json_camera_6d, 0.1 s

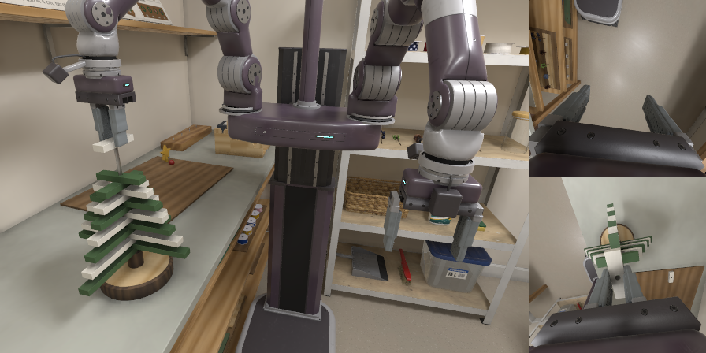R -307 -77 621, -3 92 39, -97 -12 22, 23. L 256 111 495, -2 92 39, 98 10 -19, 94. Base. Camera 531, 2 -92 -39
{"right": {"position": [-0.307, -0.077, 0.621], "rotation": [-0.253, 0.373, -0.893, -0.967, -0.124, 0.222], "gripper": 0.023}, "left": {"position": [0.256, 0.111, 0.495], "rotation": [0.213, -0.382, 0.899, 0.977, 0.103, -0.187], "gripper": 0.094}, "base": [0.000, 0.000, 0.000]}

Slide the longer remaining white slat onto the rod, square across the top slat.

{"right": {"position": [-0.307, -0.072, 0.623], "rotation": [-0.253, 0.373, -0.893, -0.967, -0.125, 0.222], "gripper": 0.000}, "left": {"position": [0.256, 0.111, 0.496], "rotation": [0.213, -0.381, 0.900, 0.977, 0.103, -0.188], "gripper": 0.094}, "base": [0.000, 0.000, 0.000]}
